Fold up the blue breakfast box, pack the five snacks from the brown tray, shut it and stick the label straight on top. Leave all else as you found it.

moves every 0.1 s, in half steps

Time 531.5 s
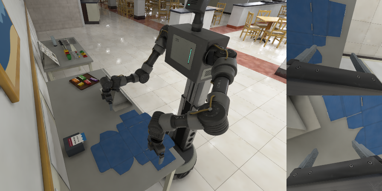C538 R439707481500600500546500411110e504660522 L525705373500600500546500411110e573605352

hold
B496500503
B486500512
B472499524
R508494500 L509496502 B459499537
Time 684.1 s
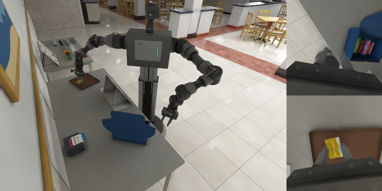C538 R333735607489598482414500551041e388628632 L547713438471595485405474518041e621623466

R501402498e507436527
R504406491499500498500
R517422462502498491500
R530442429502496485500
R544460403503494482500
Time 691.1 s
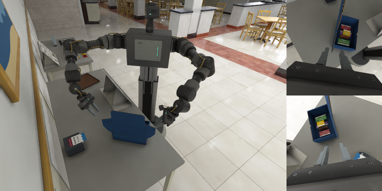C538 R428685437555582486476500403035e381600506 L529684413444582511519500598035e601604458

R539486462499482496500
R563494458
R552500471 L504500501
hold
R500500500
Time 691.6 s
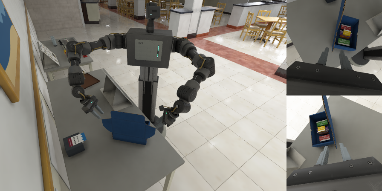C538 R438684430556582489481500402035e389600498 L529684413444582511519500598035e600604458

hold
hold
hold
hold
R502500499 L504502499
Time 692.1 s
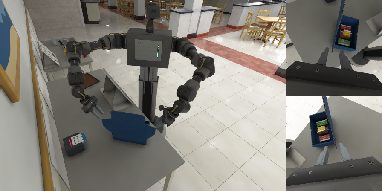C538 R437684430556582489481500402035e389600498 L529684413444582511519500598035e600604458

L502500499
hold
hold
R502498499
hold
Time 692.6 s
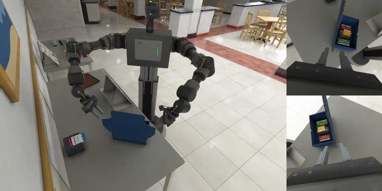C538 R437684430556582489481500402035e389600498 L529684413444582511519500598035e601604458

R510512499500500500493 L490514503500500500494
R526538497 L472538505
R542560493500500500487 L457560508500500500487
R547570489 L450568506
R540556495500516500486 L461558509500486500487
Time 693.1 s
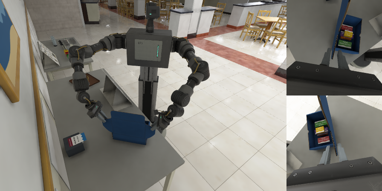C538 R445695428556582489481500402015e393606494 L521695414444582511519500598015e594611457

R525530508500542500500e471524524 L481532514500460500500
R514506519500566500500 L496506522500434500500
R513494525498582501500 L501494527498416501500
R517494522501590502500 L495492528499410496500
R519496518506592507500 L489496522504408491497e498506501
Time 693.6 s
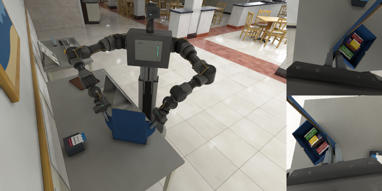C538 R449697433539583460428500431008e385611502 L520697420449583478460500591005e607619461

R522500511513592509500 L482500517509408487500e449496487
R523502508517594510500 L480502516513406486504e412492481
R524500506519594507500 L479500514515406486500e383490480
R528498505520594505500 L477498515517406487500e365490485
R529498500521592502500e620482423 L474498511518408491500e361484493
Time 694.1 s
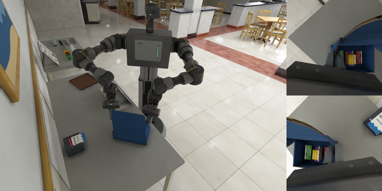C538 R454698435503590457400501494007e400609489 L516698422481590461410499543007e587617457

R526498497520590499500e619486434 L474498509519410495500e364468502
R517496495513560501500e582482459 L480494503513434496514e393452504
R504498501502508501500e522486488 L492490502505474496500e449450504
R489498505495462504493 L504486501499508496514e497458497
R481498507488438503500 L507484502496524499500
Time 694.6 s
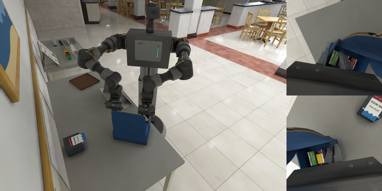C538 R456697434493592463402500518003e412606482 L513696423498593464400500506036e569609457

R480498503486432502500 L505484503496526499515
R482500501485434500500 L506488500496526501500
R485498498487450499500 L517470495494530502500
R493498498491474498500 L535438490493540504500
L546428487503532510500
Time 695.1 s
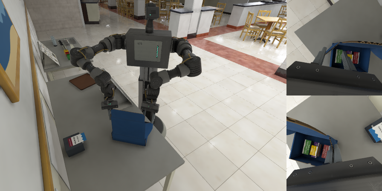C538 R452698435509589456403499477002e397608491 L517687422486591462406500533050e581603456

L546456487522508521500
L535492484545482529497
L526516480561462533500
L519524478570454535500
L518528481572450536500
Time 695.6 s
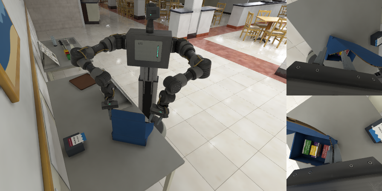C538 R453698434509589455403499478002e397608491 L524687418466594497406466504047e595606457

L518524481572450536496
R502496501 L519524480572450536500
L516522481570450535500e437548499
L509524481565452534500e416554502
L494526487551462526500e419556508
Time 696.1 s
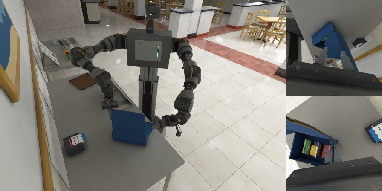C538 R453697434509589455403499478002e397608491 L528693413435571527429457444043e584619457

L473536499529480515500
L459534516512492507517
L459518524
L472498518
L489494511
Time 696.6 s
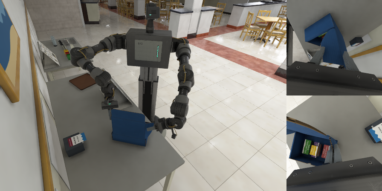C538 R453697435509589455403499478002e397608491 L520698416430566529435459436060e575626459

L497498503
hold
hold
hold
L501498502
hold
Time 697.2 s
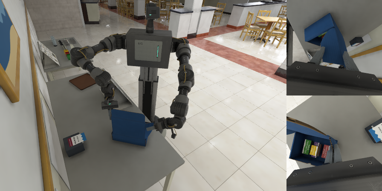C538 R453698434509589455403499478002e397608491 L520698417430566529435459436060e576626459

hold
hold
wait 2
R499498502 L497498503
hold
hold
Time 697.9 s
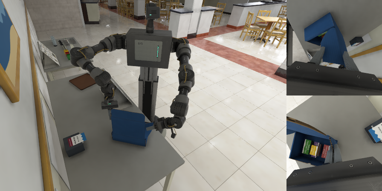C538 R452697435509589455403499478002e396608491 L520697417430566529435459436060e576626459

hold
L487500504
L473500507
L463498510
L465498510
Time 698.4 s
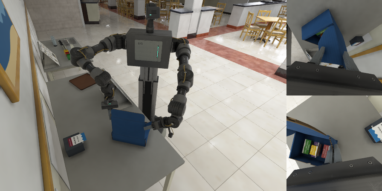C538 R452698435509589455402499478002e397608491 L515697418431566529435459436060e574626459

L469500508
L471500508500500500496
L471500508
L472500505500500500486
L476502503
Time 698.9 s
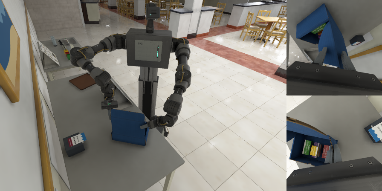C538 R452698435509589455402499478002e396608492 L508697420431566529434460436047e571627460

L480504501504496501491
L480504503527480501500
L482506509552462502491
L482504509569450502500
L483504507567448502485
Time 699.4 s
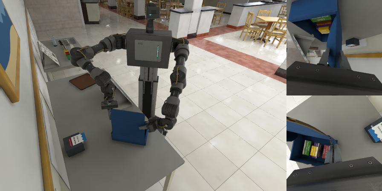C538 R452698435509589455402499478002e397608491 L504698421423555531454486412025e564631462

L487502499547456504500e492526508
L492502494519466503491e497514505
L494500487504472501484e492502502
R502496499497498497513 L495502491500476500500e480496503
R502494501497496497500 L497504497502484499500
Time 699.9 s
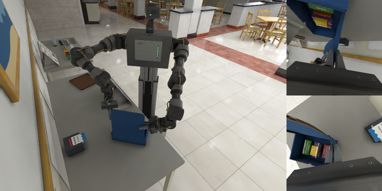C538 R452698435509589455403499478002e396608492 L502699418415550517479497402007e562634463

R502490501497494497528
R500488500498492499500
R498490501498492499524
R498492499498494499500
R494486500498494499505
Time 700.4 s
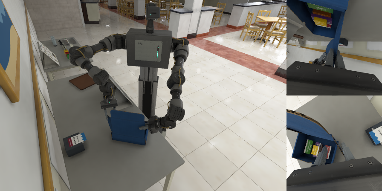C538 R452695435513588454404500472049e394607493 L502699419415550516480499402007e561634463

R482456501498488499500
R470426504499486496500
R464430504509500487500
R469462502525518477500e481474520 L500500500
R474496495542536466500e499490502
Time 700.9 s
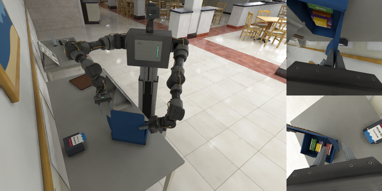C538 R446683435522590462404513475049e387600500 L502699419415550516481499402007e561634463

R479514491553546458497e505510495
R481524493557552457500
R483522492557554457500
R483520492556554456500
R485520492556554456497
